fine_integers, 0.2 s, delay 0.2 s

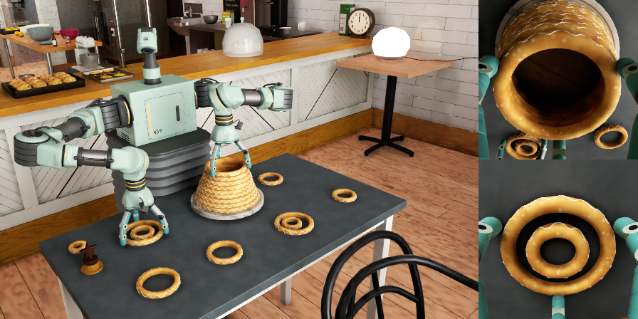R 404 -287 18, -1 0 -100, -68 -73 1, 135, tips 0 -76 147, 65 38 147, -65 38 148. L 420 42 149, 0 0 -100, 68 73 0, 139, tips 0 77 147, 68 -38 147, -68 -37 147. Base. Camera 1534 -763 759, -73 56 -40, 62 78 -3
40378,-28659,1831,29171,-11536,-61,13549,0,-7634,14691,6529,3766,14732,-6536,3785,14755,41976,4176,14851,11444,29251,14,13886,0,7671,14727,6844,-3828,14714,-6753,-3733,14722,0,0,0

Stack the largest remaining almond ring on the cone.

40414,-28697,1334,29177,-11541,-39,13116,0,-7205,14720,6170,3602,14788,-6311,3659,14792,41941,4179,14875,11445,29248,-1,14210,0,8605,14530,7499,-4294,14451,-7433,-4207,14513,-18,17,0
